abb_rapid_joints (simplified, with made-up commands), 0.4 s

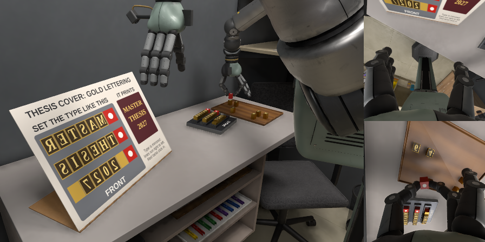R joints -24 126 -17 92 -47 31 -77, 400 -629 940, -6 -1 -100, -100 -6 6, 13, tips 0 -16 144, 23 82 143, 0 15 146, -23 86 142. L joints 145 20 -108 113 -71 48 -87, 408 51 1179, 0 0 -100, 0 -100 0, 126, tips 0 76 145, 23 -74 147, 0 -74 147, -23 -74 147. Torso joints 718. Base. Camera 147 613 1316, 35 -85 -39, -92 -38 1
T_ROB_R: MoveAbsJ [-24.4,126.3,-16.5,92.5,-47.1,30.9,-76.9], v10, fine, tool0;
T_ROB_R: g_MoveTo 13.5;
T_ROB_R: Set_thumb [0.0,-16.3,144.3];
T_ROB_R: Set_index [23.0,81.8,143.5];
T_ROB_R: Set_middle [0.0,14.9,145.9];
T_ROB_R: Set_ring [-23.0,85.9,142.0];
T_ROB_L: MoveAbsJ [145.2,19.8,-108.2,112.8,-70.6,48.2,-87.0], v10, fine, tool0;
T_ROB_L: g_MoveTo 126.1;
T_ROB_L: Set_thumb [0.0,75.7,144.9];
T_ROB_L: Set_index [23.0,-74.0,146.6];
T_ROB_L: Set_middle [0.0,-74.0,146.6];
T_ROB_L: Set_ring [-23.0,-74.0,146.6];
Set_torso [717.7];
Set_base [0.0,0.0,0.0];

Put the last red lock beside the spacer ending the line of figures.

T_ROB_R: MoveAbsJ [-19.0,125.3,-11.9,108.0,-51.4,23.4,-57.8], v300, fine, tool0;
T_ROB_R: g_MoveTo 0.0;
T_ROB_R: Set_thumb [0.0,-3.1,138.3];
T_ROB_R: Set_index [23.0,77.1,145.3];
T_ROB_R: Set_middle [0.0,-5.7,136.4];
T_ROB_R: Set_ring [-23.0,89.1,139.8];
Set_base [0.0,0.1,0.0];
